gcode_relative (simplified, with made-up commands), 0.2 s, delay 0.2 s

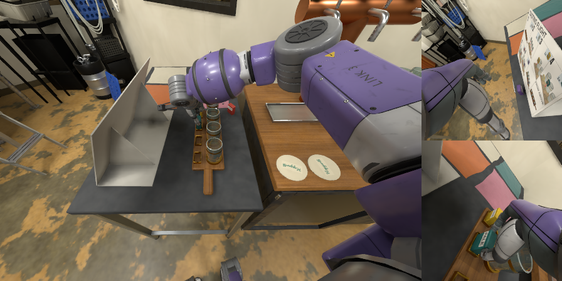R 609 -136 920, -8 -24 -97, 95 -30 0, 22, tips 16 21 124, 16 70 125, 6 45 63, -10 43 56. L 450 300 1183, 0 0 -100, -100 0 0, 96, tips 15 12 123, 21 -106 124, 4 -106 125, -13 -107 122. Base. Head -20 50. Camera 152 -26 1327, 61 -22 -77, -34 -94 0

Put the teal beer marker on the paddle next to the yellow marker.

T1 G91 G1 X0.2 Y-0.1 Z-2.9 A0.0 B0.0 C0.0 S6.8
